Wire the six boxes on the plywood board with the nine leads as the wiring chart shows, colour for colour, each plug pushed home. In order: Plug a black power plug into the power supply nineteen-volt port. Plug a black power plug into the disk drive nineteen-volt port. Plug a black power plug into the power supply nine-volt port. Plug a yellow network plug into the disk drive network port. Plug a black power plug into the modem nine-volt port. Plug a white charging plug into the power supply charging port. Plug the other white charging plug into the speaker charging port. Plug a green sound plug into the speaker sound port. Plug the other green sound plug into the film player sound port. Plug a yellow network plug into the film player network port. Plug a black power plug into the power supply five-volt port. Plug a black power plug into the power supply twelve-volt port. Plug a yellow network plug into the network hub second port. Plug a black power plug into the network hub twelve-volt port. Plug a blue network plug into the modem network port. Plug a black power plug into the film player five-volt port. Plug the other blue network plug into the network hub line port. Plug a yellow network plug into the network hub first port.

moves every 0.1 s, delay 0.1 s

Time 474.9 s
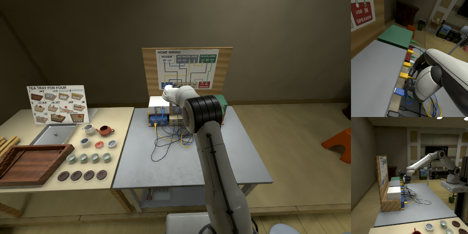C542 R528667441502595532600500492000t523554654i526580656m509560596r486559585l470557578e520567327 E498542

Rt502495501i500502500m500500503r500500503l500500503
Rm500501503r500500503
Rt502496500i500499500m500501502r500500503
Rr500499502l501499501
R499496501t501496501r500499502l501499501
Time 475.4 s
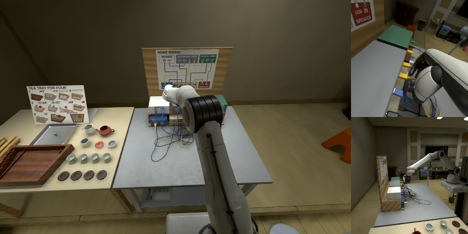C542 R528667440502595531600500492003t524549654i525586657m509562605r486559591l469556584e520567327 E498542

R499492501t501495501i500501500
R499486500t501495501r500499501
R499485498t500498500
R493489496500499500500t499502500
R486495495
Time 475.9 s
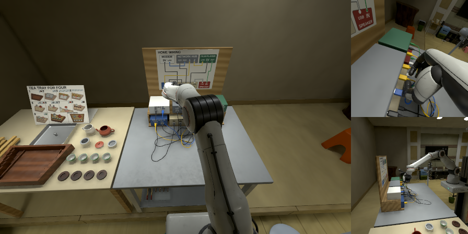C542 R528662440502595531600500492009t525544655i525586657m509562606r486557593l470555585e521566326 E498542

R479497495500498500500
R478497495500498500500
R481498495500498500500
R485498496500498500500
R492499497
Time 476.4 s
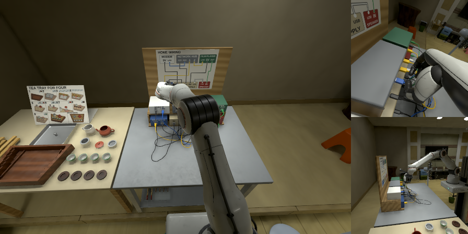C542 R517661438502595531600500496006t524547655i525586657m509562606r486557593l470555585e517565324 E498542

hold
hold
hold
R501501501
R501503503
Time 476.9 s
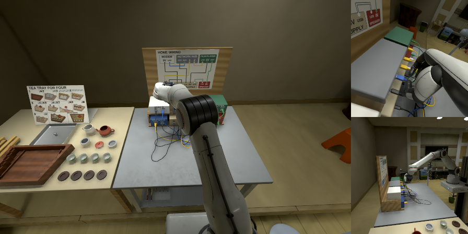C542 R515661438501595531600500497006t524547655i525586657m509562606r486557593l470555585e516565324 E498542

R501508503
R501511502
R501511501
R501509500
R501505499
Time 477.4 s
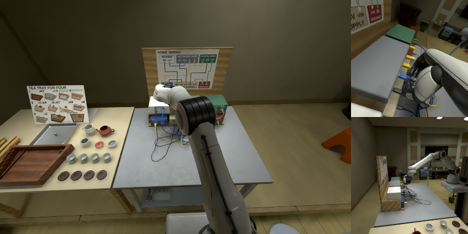C542 R515665439501595531600500497006t524547655i525586657m509562606r486557593l470555585e515568326 E498542

hold
hold
Rt500505500i500495500
R501500500
Ri501495500
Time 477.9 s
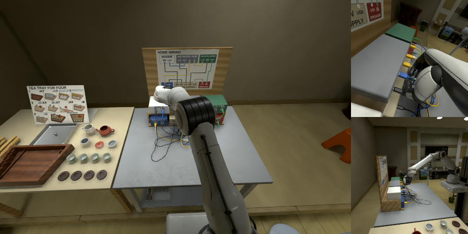C542 R515667439501595531600500497002t525549655i525583657m509562606r486557593l470555585e515568326 E498542

Rt500504499i501495500
Rt500504499i501495500
Rt500504499i500500499
Rt500505499
Rt500505500
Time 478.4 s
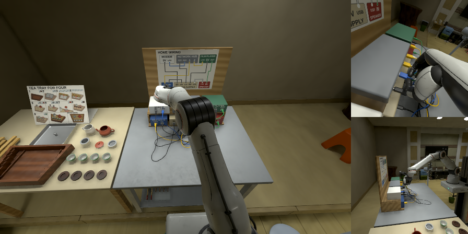C542 R515667440501595531600500497000t524553655i526580656m509562606r486557593l470555585e515568326 E498542

Rt500500499
Rt501502498i500497499m500500499l500500499
Rt501505497i501494498m500499495r500501496l501501497
Rt501507497i501492497r500500496l501501496
Rm500500495r500500496l501501496
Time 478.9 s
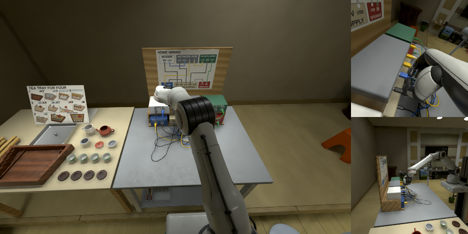C542 R515667440501595531600500497000t524554654i526579656m509562603r486557591l470556583e515568326 E498542

R501499500m500500495r500500496l501501496
R501499501t501508497r500500496
R501499503m500500496r500501496l500501497
R501500504m500500496r500501496l500501497
R501499505
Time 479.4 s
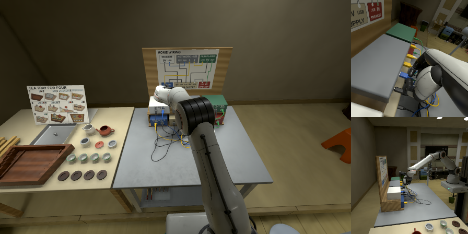C542 R515667440501595531600500497000t523554655i526579656m509562595r486558585l470558576e515569327 E498542

R501499507i501493497m500500496r500501496l500501497
R501499508
R501499509m500501497r499501497l500501498
hold
R501499507t502506497i501494497m500501500r499501500
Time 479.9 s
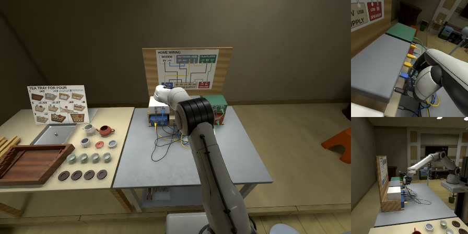C542 R515667441501595531600500496000t523554655i526579656m509563590r486559580l469559573e515570328 E498542

R501499502t502502498i500498498m500500506r500499503l501499502
R501498500t502497500i500504500m499499513r500499507l501497508
R501498499t501495500i499505501r501497509l501497510
R501498499t501495500i499505501m500501506r500499504
Rt500495500i499504501m500500503r500500503l501499504
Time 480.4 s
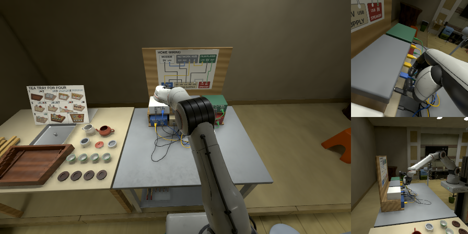C542 R515667440501595531600500497000t524551654i526583656m509561602r486556589l470556582e515569326 E498542

Ri500501500m500500503r500500503l500500502
Rt500498501
Rt500500501i500499500r500500503
Rt500501500
R500498498t500502500r500501502
R497495493
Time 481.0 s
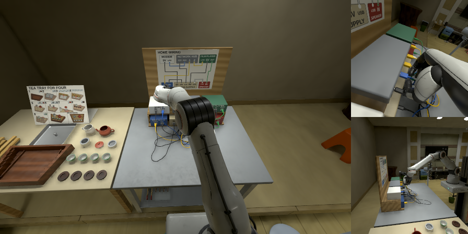C542 R515666440501595531600500497004t524548655i525585657m509561605r486557593l470556585e515569326 E498542

R492491487t500501500
R486487481500499500500
R482484475t500497500i500503500
R476480469500499500500t500491500i499508499
R471478466500498500500t499486500i498513499
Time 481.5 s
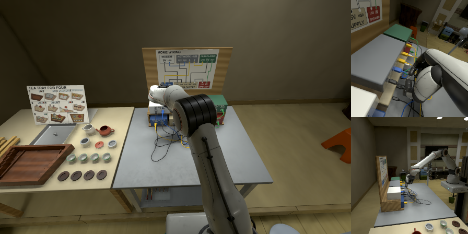C542 R506659429501595532600500498008t524546655i525589657m509562605r486557594l470556585e513560318 E498542

R467478465t498483505i497516505
R466480465499499500500t495484514i497516516
R463482466t498485519i498516520
R460484466499498501500t500488515i499511514
R460487469t502494507i500506505
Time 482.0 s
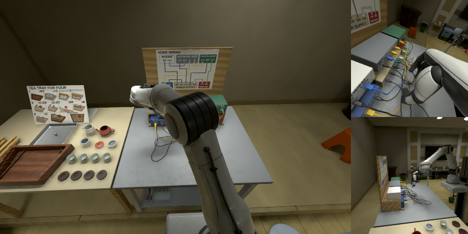C542 R489650412500595532600500501044t521522672i521613675m509562605r486557594l470556585e510553308 E498542

R461489472499499500500i500502501
R462492476499499500500t502499500
R467495481t501497500
R475498487499499501500t499498500
R482499491t498499501
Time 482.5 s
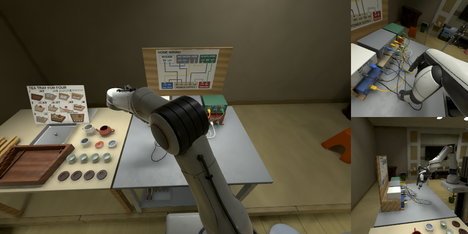C542 R468646399500595532600500503052t523516676i521617678m509562605r486557594l470556585e502553301 E498542

R491499495
hold
hold
R501499499
R502499500t499503500i500497500
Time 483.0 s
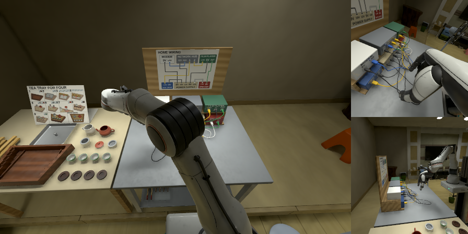C542 R466646397499595531600500503052t522516677i521617678m509562605r486557594l470556585e501553301 E498542

R509500503t500506496i500491491
R518500507t500510489i501488484
R527500511t501511481i502488480
R534500514500501501500t501506486i503490488
R537502515t501503492i502490495
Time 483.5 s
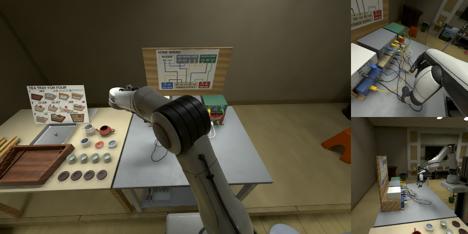C542 R474646402499595531600500503031t522529662i523601659m509562605r486557594l470556585e504552302 E498542

R537502516500501500500t501506495i501491499
R537501516500501500500t501512496i501489500
R537500516t501510497i500495500
R537502516501501500500t501507499i501495500
R536504516501502500500t501506500
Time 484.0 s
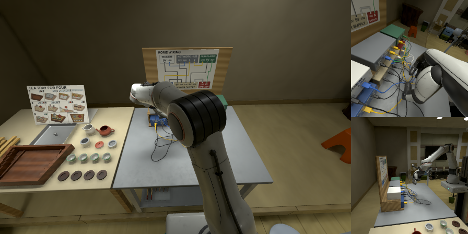C542 R494648411498595530600502502013t524541655i525588657m509561605r486557594l470556585e512550304 E498542

R534509516t500497500i500498499
R531515516500501500500t500500499i500496498m500500498r500500498l501500498
R523525514500501500500t500502500i500499500m500501500r499500500l501500500
R514532513501501500500t500502500m500500501
R506536510501501500500t500504499i500498499m500501500r500500499l500500499
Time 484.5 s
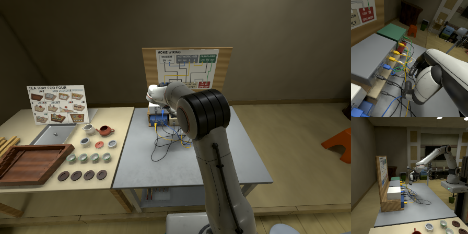C542 R509659421498595530600502500008t524544655i525585657m509562605r486557594l470556584e516554312 E498542

R502536509501501500500t500503500i500501500m500500501r500500501l500500501
R500538509501501501500t500502499i500499499m499500500r501500500l500499500
R500537509501501501500t501504499i501497499m500500497r500501497l500500498
R500532508t500501500i500501500m500500501r499500500l501500500
R500526507t500500501r500500501l500500501
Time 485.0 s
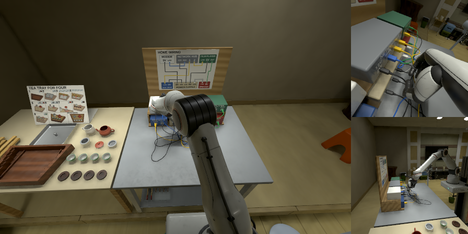C542 R509678426498595530600503497003t525548653i526583655m509562603r486558592l470555583e514563320 E498542

R500520506
R501515504500501501500r500500501
R501506502
Ri499500501
Rl501500500
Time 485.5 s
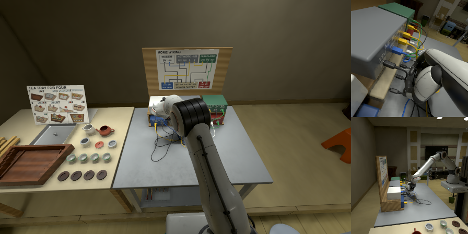C542 R509686429498595531600504497005t525547654i525587657m509562606r486557594l470555585e512569326 E498542

hold
R501500499
R501501503500500498500
R501503506500500497500t499500501
R500508505
R500511502i500499499
R501512501
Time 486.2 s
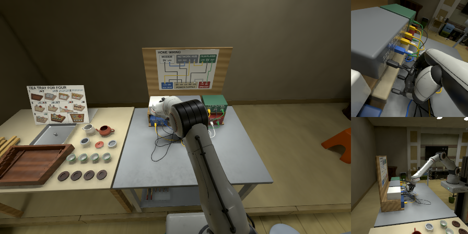C542 R509688431500595530600501497005t524547655i525587657m509562606r486557594l470555585e511572328 E498542

R501510501
R501506500t500499500
Ri500499500
Rt501499500
Rt501502500i500497500
